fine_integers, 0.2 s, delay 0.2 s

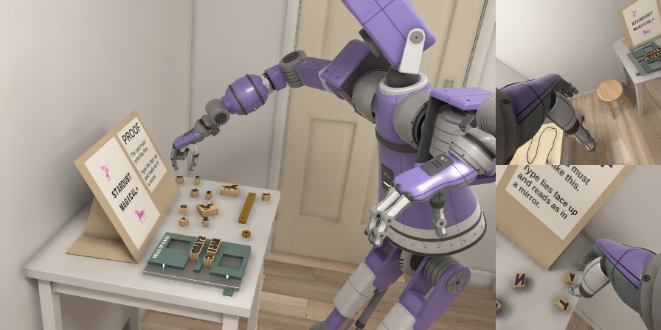R 422 -579 64, -2 -1 -100, 96 -30 -1, 21, tips 15 22 125, 14 72 126, 6 44 74, -10 40 66. L 269 359 363, 0 0 -100, -98 17 0, 96, tips 15 12 123, 21 -106 124, 4 -106 125, -13 -107 122. Base. Camera 746 893 747, -32 -86 -40, -94 32 8
42233,-57866,6355,-25276,-18651,297,2096,1456,2197,12456,1450,7210,12604,644,4376,7394,-1012,4009,6574,26899,35897,36292,-20170,24045,5,9600,1505,1201,12308,2106,-10570,12422,397,-10623,12529,-1253,-10689,12155,0,0,0

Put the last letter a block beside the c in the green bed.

43340,-58842,5521,-22470,-21925,132,2101,1466,2182,12457,1436,7173,12598,637,4391,7420,-1014,4008,6583,26882,35887,36293,-20171,24046,13,9600,1501,1197,12309,2111,-10564,12424,397,-10618,12530,-1256,-10692,12154,2,1,0
